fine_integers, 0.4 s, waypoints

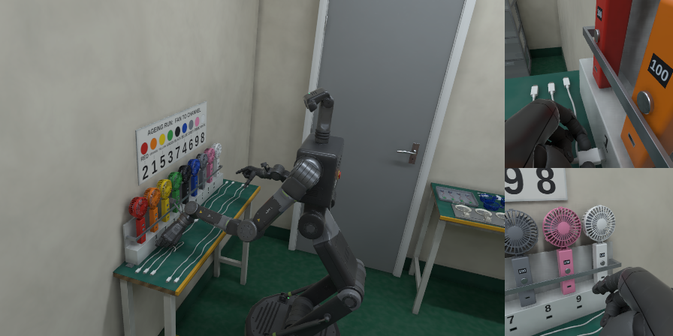R 439 -246 156, 67 34 -66, 67 -66 34, 72, tips 15 -12 123, 15 106 124, 6 44 74, -10 40 66, -21 39 60. L 614 334 29, 59 0 -81, 6 -100 4, 4, tips 15 -34 106, 19 -60 109, 6 -45 63, -11 -43 56, -22 -42 51. Base. Camera -197 1569 1023, 28 -88 -38, -94 -33 7
43925,-24586,15628,25557,12890,12897,7187,1509,-1226,12300,1540,10555,12377,604,4368,7413,-974,4024,6632,-2106,3884,5993,61442,33402,2852,29629,1122,9734,381,1468,-3364,10594,1864,-5990,10854,644,-4500,6284,-1054,-4270,5595,-2222,-4167,5074,0,0,0

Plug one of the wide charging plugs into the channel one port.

43924,-24588,15626,25552,12894,12886,7176,1492,-1200,12307,1564,10563,12422,606,4367,7404,-976,4023,6615,-2086,3892,5997,62255,33274,3065,29647,1561,9837,0,2000,-5259,9572,2242,-4067,9530,645,-4502,6275,-1025,-4289,5608,-2185,-4169,5073,14,13,-1
